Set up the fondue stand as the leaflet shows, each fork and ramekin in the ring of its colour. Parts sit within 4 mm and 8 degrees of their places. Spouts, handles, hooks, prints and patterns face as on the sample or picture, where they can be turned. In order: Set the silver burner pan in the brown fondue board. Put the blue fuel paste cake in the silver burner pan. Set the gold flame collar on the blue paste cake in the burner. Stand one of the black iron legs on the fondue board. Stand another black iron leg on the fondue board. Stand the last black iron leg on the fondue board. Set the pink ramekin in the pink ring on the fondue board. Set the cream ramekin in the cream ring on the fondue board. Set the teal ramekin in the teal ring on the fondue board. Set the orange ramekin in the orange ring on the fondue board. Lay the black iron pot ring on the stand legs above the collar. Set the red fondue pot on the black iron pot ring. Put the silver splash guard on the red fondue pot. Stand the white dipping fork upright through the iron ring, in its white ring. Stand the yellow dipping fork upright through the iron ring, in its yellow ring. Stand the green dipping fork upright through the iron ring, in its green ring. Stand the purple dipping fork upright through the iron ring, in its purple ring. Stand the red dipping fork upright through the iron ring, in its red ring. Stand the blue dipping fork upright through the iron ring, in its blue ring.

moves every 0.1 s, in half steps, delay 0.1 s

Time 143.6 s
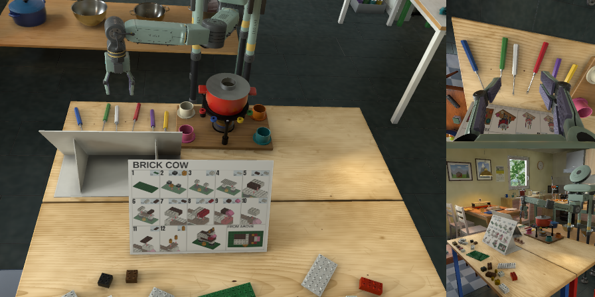C546 R422756560499600493597503525073e508707595

R473560483499508498460
R482568488499508498460
R491572493497508497466
R498564496497506497500
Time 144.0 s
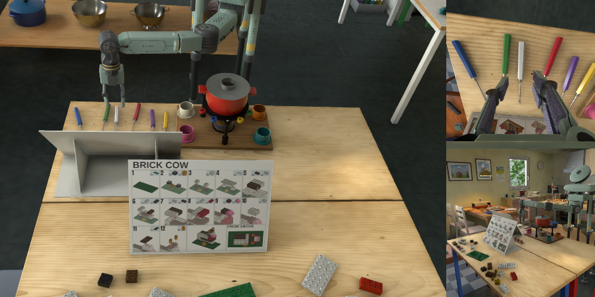C546 R418770557501600492598500519038e501714595

R500552500
R500528500500502500500
hold
R500500500
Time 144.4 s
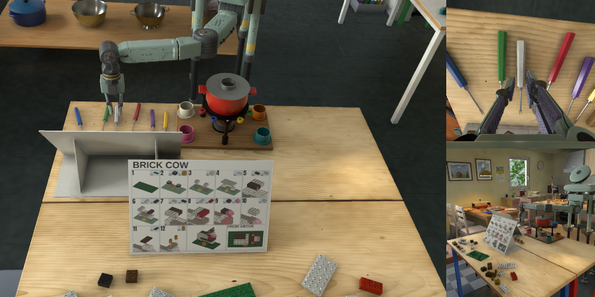C546 R418777556502600491599500517021e501718594

hold
R500502500
R501510502
R502520504
R502524504
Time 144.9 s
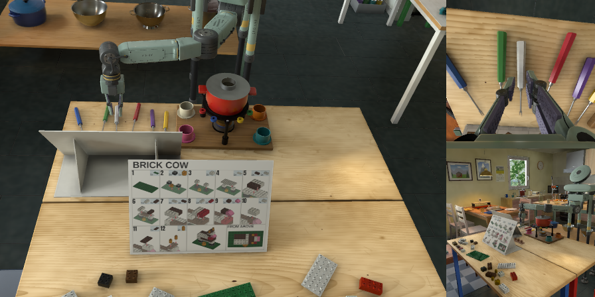C546 R418779557502600491599500517021e502719594

R501524502
R500524500
R502522499
R502514499
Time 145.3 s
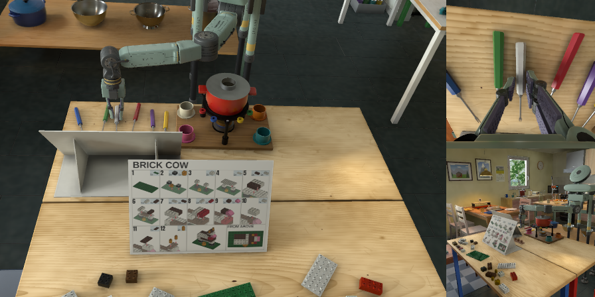C546 R418784557502600491599500517021e502720594

R500506500
hold
hold
R500500500500502500479
hold
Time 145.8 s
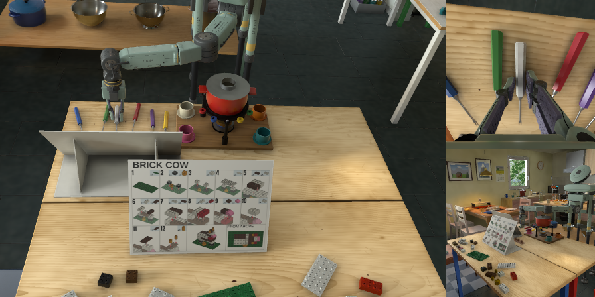C546 R418785557502600491599500517021e502721594

R500500500500500500500
hold
hold
hold
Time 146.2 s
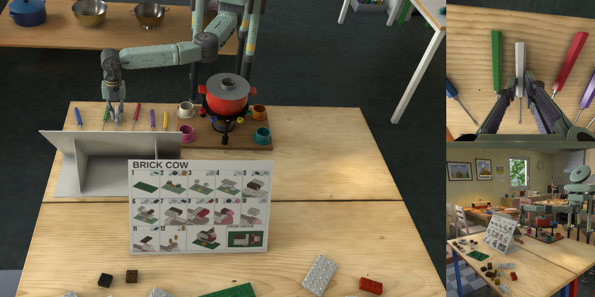C546 R418785557502600491599500517016e502721594

R500496500
R500482500500496504500
R503462503499494509500
R512442512498488516500
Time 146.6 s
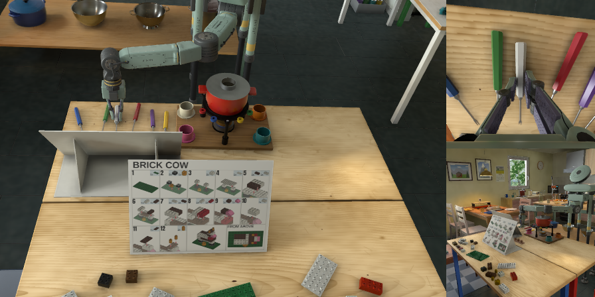C546 R418784557501600491598501517016e502721594

R521430524500482520500
R534426540500476526500
R546432552502476530500
R554442562504476531500
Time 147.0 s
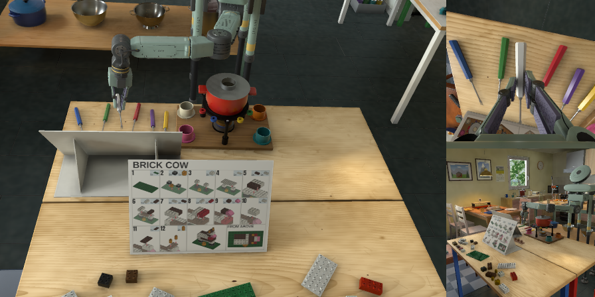C546 R422770562488599489595515529016e517715592

R559446569506474530500
R561454568508476529500
R563458567508476529500e614514519
R568458565509476531500
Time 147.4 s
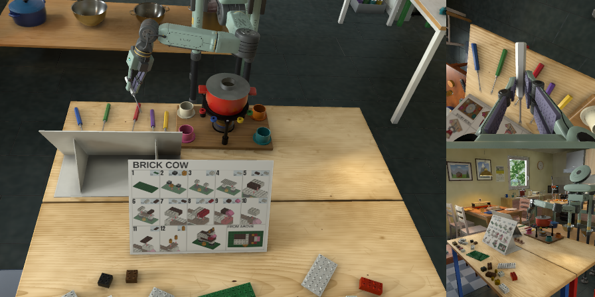C546 R434759575469594487583533545016e542712593

R573456561509476531500
R576456553511478530500
R578456547513478531500
R582454540513480531500
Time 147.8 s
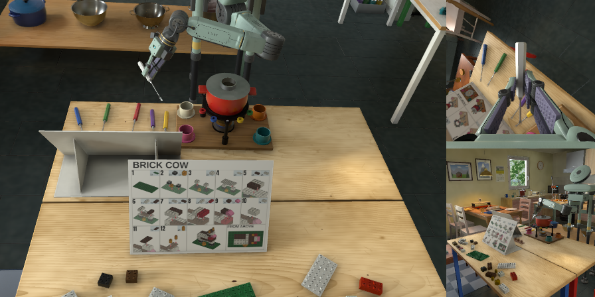C546 R449750588451586485565547560016e567717600

R585452536513480531500
R586452529515482531500
R587452522518482532500
R591450516518482534500
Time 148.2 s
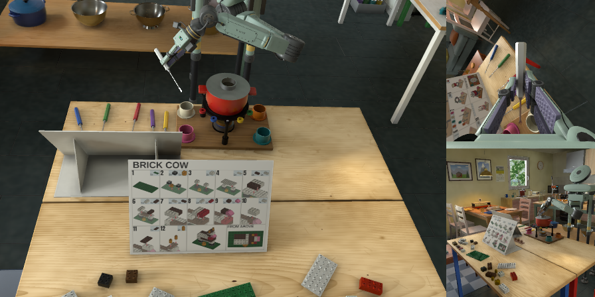C546 R466740595435575484544553572016e589727615

R589452510518484532500
R590452503518484532500
R592452498518486532500
R594450491520486533500
